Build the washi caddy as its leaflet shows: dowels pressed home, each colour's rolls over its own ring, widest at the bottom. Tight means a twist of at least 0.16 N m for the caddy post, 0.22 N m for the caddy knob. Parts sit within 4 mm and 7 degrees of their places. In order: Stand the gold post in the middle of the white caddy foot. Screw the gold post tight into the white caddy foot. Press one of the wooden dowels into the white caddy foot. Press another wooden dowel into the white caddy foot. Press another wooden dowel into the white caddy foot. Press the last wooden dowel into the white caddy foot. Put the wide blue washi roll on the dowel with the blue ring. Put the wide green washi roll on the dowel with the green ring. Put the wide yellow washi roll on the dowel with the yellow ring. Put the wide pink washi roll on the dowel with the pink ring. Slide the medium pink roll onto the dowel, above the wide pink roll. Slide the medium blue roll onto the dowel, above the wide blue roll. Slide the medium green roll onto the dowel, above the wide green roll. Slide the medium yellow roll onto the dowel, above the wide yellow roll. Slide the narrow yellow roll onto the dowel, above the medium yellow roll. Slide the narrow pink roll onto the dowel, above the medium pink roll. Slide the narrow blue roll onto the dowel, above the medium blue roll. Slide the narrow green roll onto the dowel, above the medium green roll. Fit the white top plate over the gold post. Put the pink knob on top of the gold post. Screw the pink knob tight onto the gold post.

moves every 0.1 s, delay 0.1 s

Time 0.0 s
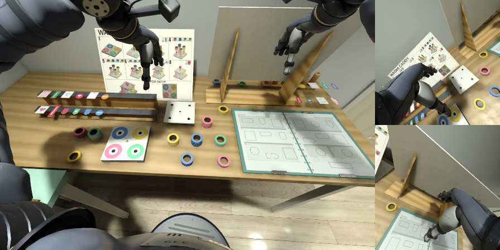C552 R575558358500600500517500598096t515488623i521606624m504606625r487607622l472604602e620549282 L479559342500600500483500401096t515512623i521394624m504394625r487393622l472396602e398537309 E510551

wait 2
Ri501500500r500489501l500498501
Ri502500500m501500500r500458494l502476507
Rm502500500r502436467l506446496
Rm502500500r503447447l507438468
Ri501500500r502475452l504460454
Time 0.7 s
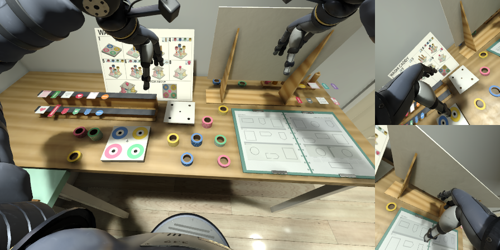C552 R575558358500600500517500598096t515488623i523605624m505606625r488565615l474579609e620549282 L479559342500600500483500401096t515512623i521394624m504394625r487393622l472396602e398537309 E510551

hold
Rl501500485
Rt500501500i500499500m500499500r500500498l501500494
R504501494500494500500t500509501i500488501m500491500l501500496
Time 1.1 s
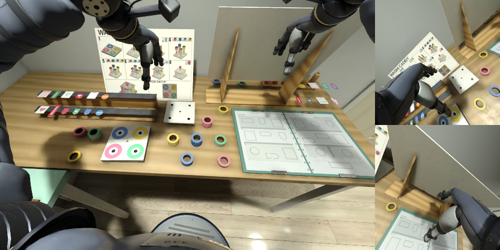C552 R575558358500600500517500598096t515488623i524605624m506606625r490540567l478539563e620549282 L479559342500600500483500401096t515512623i521394624m504394625r487393622l472396602e398537309 E510551

R509504485500485500500t500511501i500485501m500488500
R517507474500475500500t500515501i500486500m500488500
R523509465500465500500t500512500i500488500m500488500
R526510462500460501500t500513500i500488500m500488500
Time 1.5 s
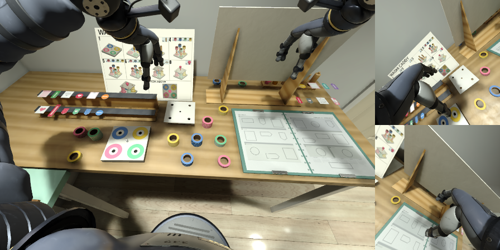C552 R579559351500600500496500600079t515499624i524591625m506595625r490540566l479539560e626552275 L479559342500600500483500401096t515512623i521394624m504394625r487393622l472396602e399537309 E510551

R525510462500459501500t500514500i500487500m500488500
R520508469500465500500t500513500i500488500m500488500
R514505478500474500500t500511500i500488500m500488500
R508503488499485501500t500509500i500495500m500488500
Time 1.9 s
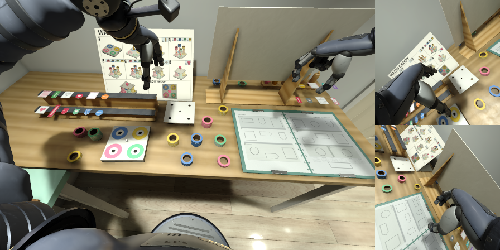C552 R589563336500600501442499582048t515515624i524576625m506581625r490540566l479539560e635558258 L479559342500600500483500401096t515512623i521394624m504394625r487393622l472396602e398537309 E510551

R504501495t500508500i500495500m500495500
R501501499499499500500t500502500i500498500m500495500
Ri500499500m500499500
Rt500506498i500496499m500494498r500501499l500500499
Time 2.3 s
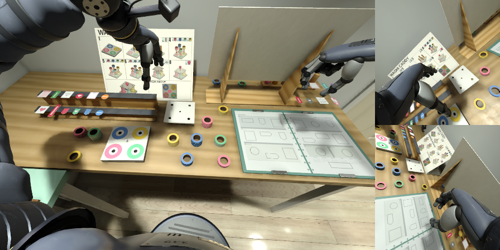C552 R591564333500600500432500573030t515524624i524568625m506570625r490540566l479539560e636559256 L479559342500600500483500401096t515512623i521394624m504394625r487393622l472396602e398537309 E510551

R500498500t500505499i500497499m500498499e501496498 L500498500
R500494500t501512497i499494498m500495498r500500497l500501498e501492499 L500495500e500495500
R500490500t502516496i499492498m500493498r500500497l501500497e500489499 L500490499e500490500
R500486500t500499501i500501501m500500501r500500501l501500501e500486500 L500485499e500485500
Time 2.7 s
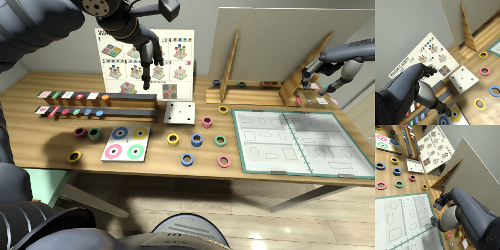C552 R592564333500600500432500573021t515529623i523565624m506566624r490540565l478539559e636558256 L479559342500600500483500401096t515512623i521394624m504394625r487393622l472396602e398537309 E510551

R500481500t499491503i501506502m500504502l500500502e500482500 L500481500e500481500
R500477499r500500502l500500502e500479501 L500477500e500479500
R499474499l500500501e499478502 L500475500e501478500
R500477500t500498500e499480502 L500477500e501480500
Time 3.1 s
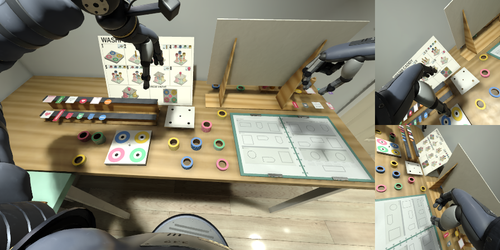C552 R592564333500600500432500573024t515528624i524567625m506567625r490540566l478539559e636558256 L479558342500600500483500401096t515512623i521394624m504394625r487393622l472396602e399537309 E510551

R500483500e500483500 L499483500e500483500
R500482500e500482500 L499482500e500482500
R500481500e500481500 L500481500e500481500
R500481500e500481500 L500481499e500481500
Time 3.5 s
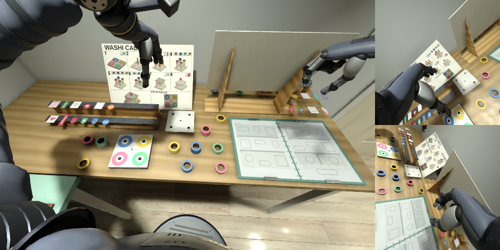C552 R591562333500600500432500573027t515526624i524568625m506568625r490540566l479539560e636556256 L479557342500600500483500401096t515512623i521394624m504394625r487393622l472396602e399535309 E510551

R500481500e500481500 L500481499e500481500
R500480500e500481500 L500481500e500481500
R500481500e500481500 L500481500e500481500
R500482500e500481499 L500481500e500481500
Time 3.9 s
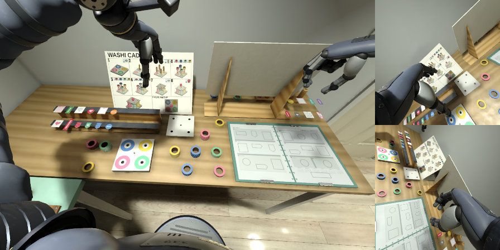C552 R591562333500600500432500573027t515526624i524568625m506568625r490540566l479539560e636556257 L479557342500600500483500401096t515512623i521394624m504394625r487393622l472396602e399535309 E510551

R500482500e500481499 L500481500e500481500
R500482499e500481499 L500482500e500482500
R500482500e500482499 L500483500e500482500
R500481500e500481500 L500481500e500481500
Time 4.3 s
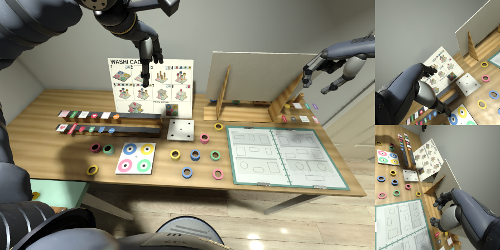C552 R592563333500600500432500573027t515526624i524568625m506568625r490540566l479539560e636557256 L479557342500600500483500401096t515512623i521394624m504394625r487393622l472396602e399536309 E510551

R499480500e500481500 L500480500e500480500
R500480500e500480500 L500480500e500480500
R500480500e500481500 L500481499e500480500
R500479500e500480500 L500479499e500480500
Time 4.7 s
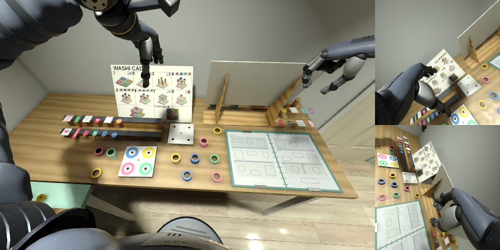C552 R591563333500600500432500573027t515526624i524568625m506568625r490540566l479539560e636557256 L479557342500600500483500401096t515512623i521394624m504394625r487393622l472396602e399536309 E510551

R500481500e500481499 L499481500e500481500
R500480500e500480499 L500480500e500480500
R500480499e500480499 L500479500e500479500
R500482499e501480498 L500482500e499480500
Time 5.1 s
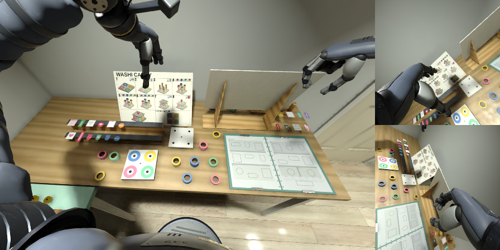C552 R591563333500600500432500573027t515526624i524568625m506568625r490540566l479539560e636557256 L479557342500600500483500401096t515512623i521394624m504394625r487393622l472396602e399537309 E510551

R500487500e501483497 L500487500e498484499
R500492500e501489498 L500492500e499490500
hold
hold
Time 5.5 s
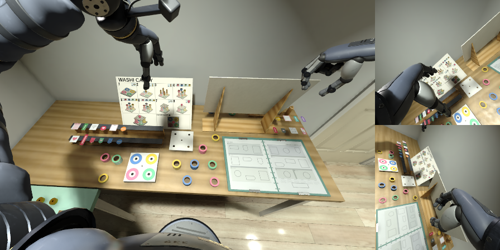C552 R592565333500600500432500573027t515526624i524568625m506568625r490540566l479539560e636558256 L479559342500600500483500401096t515512623i521394624m504394625r487393622l472396602e398537309 E510551

L500500500
hold
hold
B500500499
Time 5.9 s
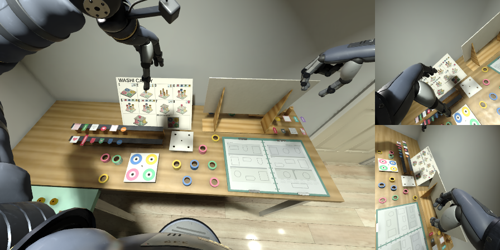C552 R592565333500600500432500573027t515526624i524568625m506568625r490540566l479539560e636558256 L479559342500600500483500401096t515512623i521394624m504394625r487393622l472396602e398537309 E510551

B500500494
B500500486
B500500475
B500500466
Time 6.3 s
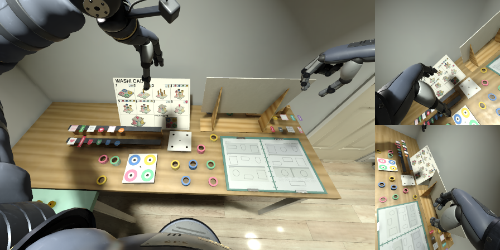C552 R592565333500600500432500573027t515526624i524568625m506568625r490540566l479539560e636558257 L479559342500600500483500401096t515512623i521394624m504394625r487393622l472396602e398537308 E510551

R502499499 B500500457
L502499499 B500500449
R501500499 B500500442
R501500499 L501500500 B500500436
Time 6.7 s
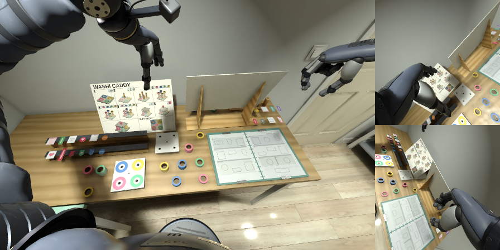C552 R592565333500600500432500573027t515526624i524568625m506568625r490540566l479539560e636558259 L479559342500600500483500401096t515512623i521394624m504394625r487393622l472396602e397537307 E510551

L501500500 B500500430
B500500425
B500500422
B500500421
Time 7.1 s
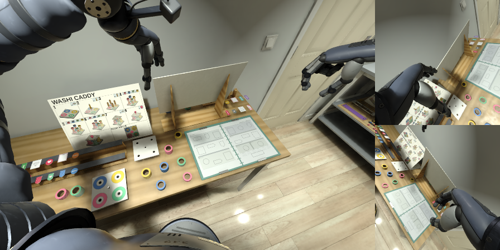C552 R592565333500600500432500573027t515526624i524568625m506568625r490540566l479539560e636558255 L479559342500600500483500401096t515512623i521394624m504394625r487393622l472396602e399537309 E510551

R500499498 B500500420
B500500420
R500500499 B500500421
R500500500 B500500424
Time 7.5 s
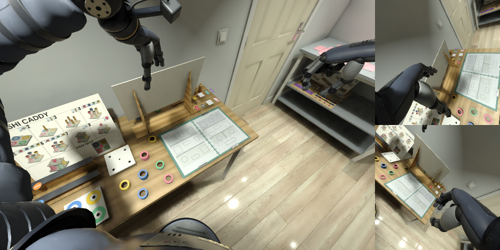C552 R592565332500600500432500573027t515526624i524568625m506568625r490540566l479539560e635558259 L479559342500600500483500401096t515512623i521394624m504394625r487393622l472396602e396537306 E510551

B500500428
B500500434
B500500440
B500500447
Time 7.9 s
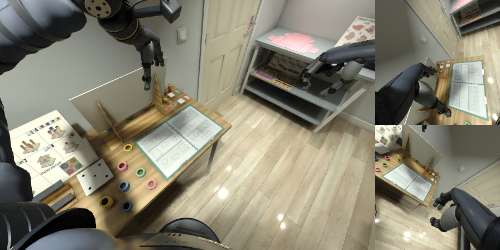C552 R592565332500600500432500573027t515526624i524568625m506568625r490540566l479539560e636558255 L479559342500600500483500401096t515512623i521394624m504394625r487393622l472396602e398537309 E510551

B500500454
R498500500 B500500463
L498500500 B500500472
R498500501 B500500482
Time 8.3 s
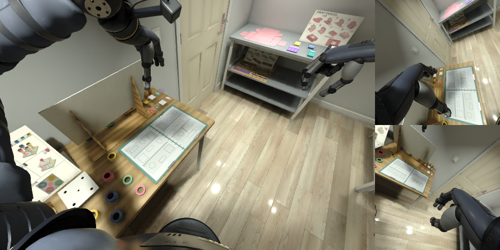C552 R592565332500600500432500573027t515526624i524568625m506568625r490540566l479539560e636558257 L479559342500600500483500401096t515512623i521394624m504394625r487393622l472396602e398537308 E510551

B500500491
R498499501 L498500500 B503500498
B512500500
B522500501
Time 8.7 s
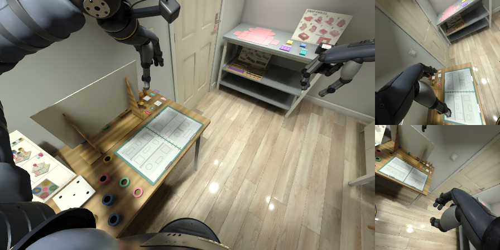C552 R591564333500600500432500573027t515526624i524568625m506568625r490540566l479539560e636558256 L479559343500600500483500401096t515512623i521394624m504394625r487393622l472396602e398538309 E510551

B532500501
L502502506 B541500501
B550500500
B556500500
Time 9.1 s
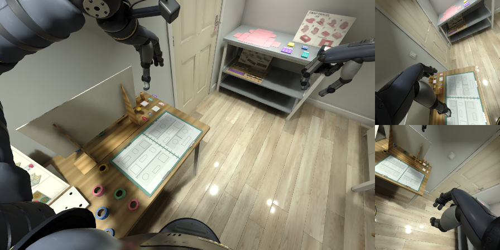C552 R591564333500600500432500573027t515526624i524568625m506568625r490540566l479539560e636558253 L479559342500600500483500401096t515512623i521394624m504394625r487393622l472396602e398538307 E510551

B561500500
B564500500
B566500500
B566500500
